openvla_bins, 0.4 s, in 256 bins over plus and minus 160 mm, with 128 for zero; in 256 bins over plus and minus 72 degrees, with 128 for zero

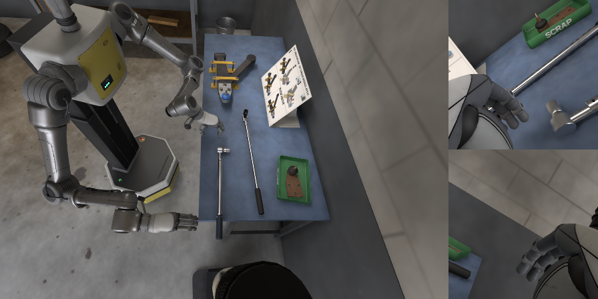R -141 284 839, 62 34 71, 78 -22 -58, 54, tips 13 16 134, 25 86 135, 7 86 135, -11 86 131. L -68 -79 1091, -6 50 87, -100 2 -8, 64, tips 12 -10 134, 25 -91 135, 7 -91 135, -11 -92 131. Base. Camera 1025, 7 -50 -87

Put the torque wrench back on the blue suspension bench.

128 128 127 128 128 128 133 128 128 128 128 128 128 128 128 128 128 128 128 128 128 128 128 128 128 158 128 128 128 128 128 128 128 128 128 128 128 128 128 128 128
